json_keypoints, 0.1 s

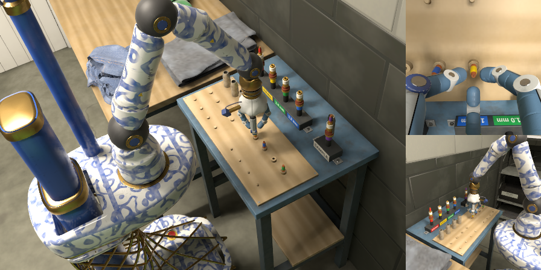R 431 -24 56, 0 0 -100, 52 86 0, 20, tips 0 -18 146, 16 9 146, -15 9 146. Base. Camera 1 -877 1101, 19 65 -74, 89 -43 -14
{"arm": {"points": [431.2, -23.8, 175.5, 420.6, -40.7, 55.6, 441.1, -6.8, 55.5], "thumb": [0.0, -17.8, 146.1], "index": [15.5, 8.9, 146.4], "middle": [-15.4, 8.8, 146.3]}, "base": [0.0, 0.0, 0.000]}

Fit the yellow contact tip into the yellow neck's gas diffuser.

{"arm": {"points": [431.7, -23.4, 173.7, 421.1, -40.5, 53.8, 441.7, -6.5, 53.7], "thumb": [0.0, -17.9, 146.1], "index": [15.1, 8.6, 146.4], "middle": [-14.8, 8.8, 146.3]}}
